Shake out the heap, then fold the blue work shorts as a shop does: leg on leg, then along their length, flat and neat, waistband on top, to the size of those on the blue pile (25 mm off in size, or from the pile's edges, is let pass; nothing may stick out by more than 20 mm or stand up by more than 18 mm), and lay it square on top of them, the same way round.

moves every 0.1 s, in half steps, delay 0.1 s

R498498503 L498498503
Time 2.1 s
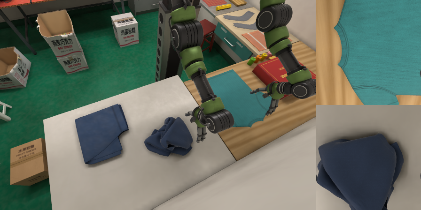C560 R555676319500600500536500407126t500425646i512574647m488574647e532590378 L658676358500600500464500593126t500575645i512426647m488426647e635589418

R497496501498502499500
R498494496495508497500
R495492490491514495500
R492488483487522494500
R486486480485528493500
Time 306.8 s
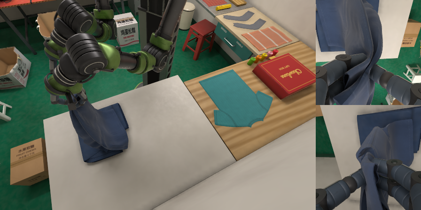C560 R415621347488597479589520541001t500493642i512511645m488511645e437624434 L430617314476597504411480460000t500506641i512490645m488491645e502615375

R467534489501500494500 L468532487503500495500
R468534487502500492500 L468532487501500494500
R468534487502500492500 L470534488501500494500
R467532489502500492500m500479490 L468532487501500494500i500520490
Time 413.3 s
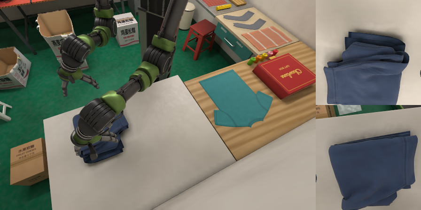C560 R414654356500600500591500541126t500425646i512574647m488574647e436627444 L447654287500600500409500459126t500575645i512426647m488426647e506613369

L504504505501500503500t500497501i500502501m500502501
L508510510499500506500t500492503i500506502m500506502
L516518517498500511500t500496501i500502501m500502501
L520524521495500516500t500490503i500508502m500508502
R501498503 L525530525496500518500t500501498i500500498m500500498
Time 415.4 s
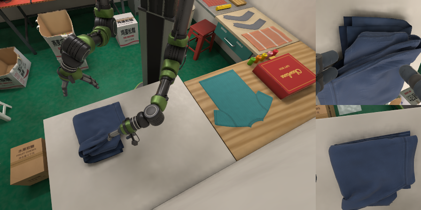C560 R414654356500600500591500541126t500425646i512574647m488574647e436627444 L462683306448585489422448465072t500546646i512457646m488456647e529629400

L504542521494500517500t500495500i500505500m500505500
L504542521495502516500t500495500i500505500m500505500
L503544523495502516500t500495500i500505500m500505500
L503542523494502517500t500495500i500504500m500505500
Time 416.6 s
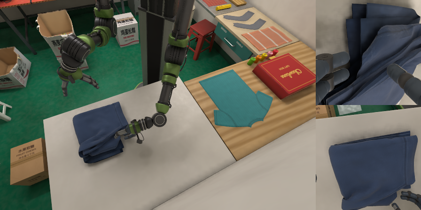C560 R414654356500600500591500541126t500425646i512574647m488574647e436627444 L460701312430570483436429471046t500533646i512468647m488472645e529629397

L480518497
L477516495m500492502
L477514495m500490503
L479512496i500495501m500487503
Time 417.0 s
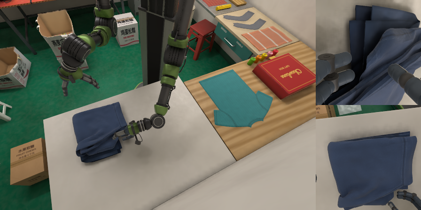C560 R414654356500600500591500541126t500425646i512574647m488574647e436627444 L457703311430569483437428471042t500533646i512472646m488476644e527628393

L484510500i500494501m500485503
Li500497501m500482504
L493508503499500502500i500500499m500480504
Li500501500m500478504
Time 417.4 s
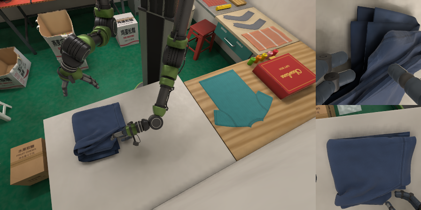C560 R414654356500600500591500541126t500425646i512574647m488574647e436627444 L456703310430569483437428471044t500533646i512467647m488477644e527627392

Lm500477504
Lm500475504
Lm500474504
L499508506m500472503
L500508507m500471503
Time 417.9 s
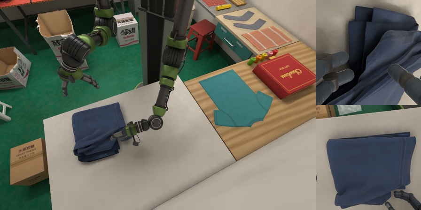C560 R414654356500600500591500541126t500425646i512574647m488574647e436627444 L455703310429569483437428471045t500533646i512467647m488475645e526627392

L505506508m500470502
L508506510m500469502
L512508512m500468502
L518508513m500467501
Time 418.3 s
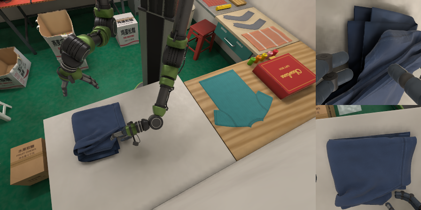C560 R413654356500600500591500541126t500425646i512574647m488574647e436627444 L456702310429568483437428471046t500533646i512467647m488474646e527628393

L521510515m500466500
L521510515m500466500
L518510513m500467500
L513504510m500489500
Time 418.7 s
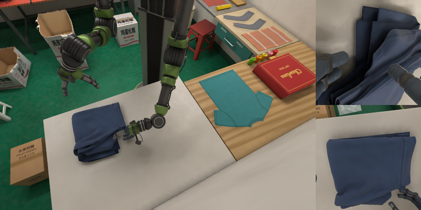C560 R414654356500600500591500541126t500425646i512574647m488574647e436627444 L459703312429569483437428471058t500533646i512467647m488449648e528628395

L509498508m500506500
L508490507m500519500
L504484505m500520499
L502480504
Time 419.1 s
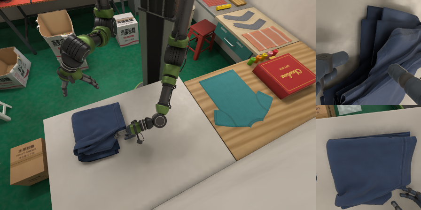C560 R413654356500600500591500541126t500425646i512574647m488574647e436627444 L460702313429569483437428471052t500533646i512467647m488460648e529629397

L502482501m500508499
hold
hold
hold
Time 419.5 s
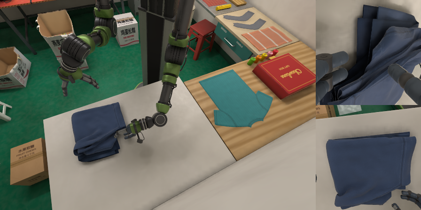C560 R413654356500600500591500541126t500425646i512574647m488574647e436627444 L461700313429569483437428471049t500533646i512467647m488467647e529629398

hold
L503494502499504497500
L508490502500506496500
L515482502501510494500
L520478503501512491500
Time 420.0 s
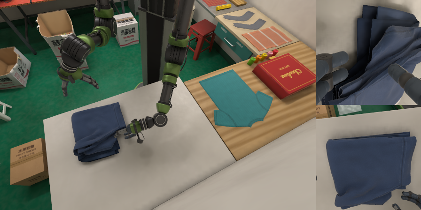C560 R414654356500600500591500541126t500425646i512574647m488574647e436627444 L462699313430570485435429473049t500533646i512467647m488467647e530629399

L524472503502516489500
L527470502501518487500
L528468503501518487500
L531468503499520486500
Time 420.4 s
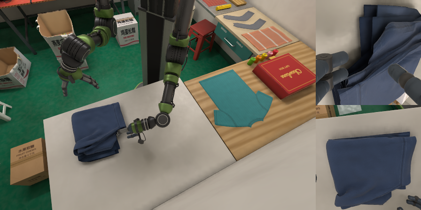C560 R414654356500600500591500541126t500425646i512574647m488574647e436627444 L466695313434575492428434479049t500533646i512467647m488467647e531629399

L533472504495522485500
L534476502489526484500i500501500
L537482501480530483500
L539486498475534483500
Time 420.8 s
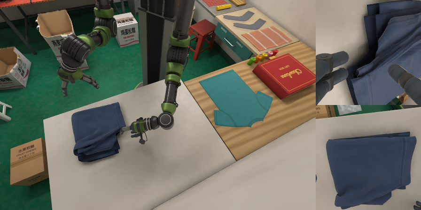C560 R414654356500600500591500541126t500425646i512574647m488574647e436627444 L472691313440580497420440493048t500533646i512468647m488467647e531629398

L540488499474534482500
L540486499473534483500
L539486501473534483500
L539488501473536483500t500499500m500501500
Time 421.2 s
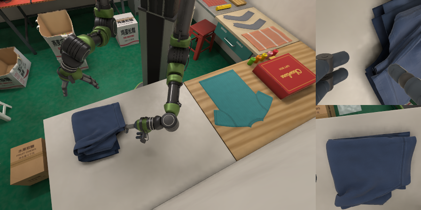C560 R414654356500600500591500541126t500425646i512574647m488574647e436627444 L479689313448585495416450518048t500533646i512468647m488467647e532629396

L538488500474536482500
L540488499472534481500
L539488501471534482500
L539488501473534483500
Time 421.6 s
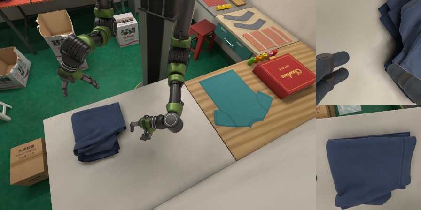C560 R414654356500600500591500541126t500425646i512574647m488574647e436627444 L486687312456589490417464542047t500533646i512468647m488468647e532628396

L538488502473536483500
L539488501473534483500
L539488501474534482500
L539488501474534482500
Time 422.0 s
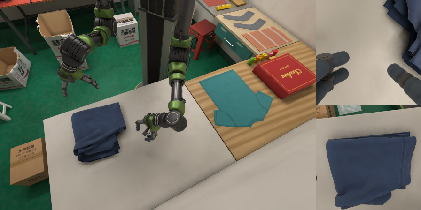C560 R414654356500600500591500541126t500425646i512574647m488574647e436627444 L493686312462591484425480563047t500533646i512468647m488468647e533629396

L539488501472534481500
L539488501473534483500
L538488500473532483500
L535490500476530485500
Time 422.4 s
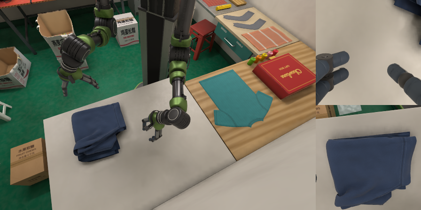C560 R414654356500600500591500541126t500425646i512574647m488574647e436627444 L499684312467591476438498578047t500533646i512468647m488468647e533629398

L527492502481524489500
L520494503485518491500
L512496503
hold
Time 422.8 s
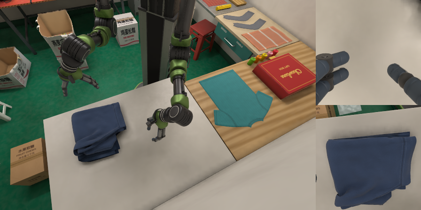C560 R414654356500600500591500541126t500425646i512574647m488574647e436627444 L503683312470591471448510585047t500533646i512468647m488468647e533629399

hold
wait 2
R503498502
R507498504 B502499499
R511498505500498500500 B504498497
